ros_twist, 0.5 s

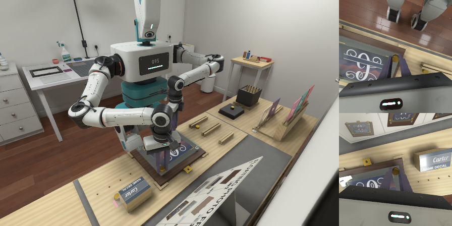R 517 -265 69, 0 0 -100, -38 -93 0, 24. L 352 -40 70, 0 0 -100, -42 91 0, 24. Base. Camera 864 -564 626, -61 58 -53, 68 74 3

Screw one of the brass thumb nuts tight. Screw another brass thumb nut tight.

right_twist: {linear: {x: 0.000, y: 0.000, z: 0.000}, angular: {x: 0.00, y: 0.00, z: -2.20}}
right_gripper: {position: 0.000}
left_twist: {linear: {x: 0.000, y: 0.000, z: 0.000}, angular: {x: 0.00, y: 0.00, z: -2.20}}
left_gripper: {position: 0.000}
cmd_vel: {linear: {x: 0.000, y: 0.000}, angular: {z: 0.000}}
